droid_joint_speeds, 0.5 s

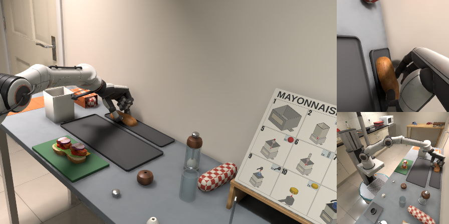R joints -37 57 47 -55 47 -1, 828 425 20, 37 -44 -81, 78 63 1, 19, tips 23 38 154, 24 94 156, 9 62 97, -14 58 87, -30 57 78. Torso joints 376. Base. Camera 176 -710 632, 57 72 -40, 80 -59 8

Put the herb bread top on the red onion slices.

[-0.01, -0.22, 0.18, 0.01, 0.04, -0.04, 0.88, 0.000, 0.000, 0.000, 0.000, 0.000, 0.000, 0.000, 0.000, 0.000, 0.000, 0.000, 0.000, 0.000, 0.000, 0.000, 0.000, 0.000, 0.000, 0.000]
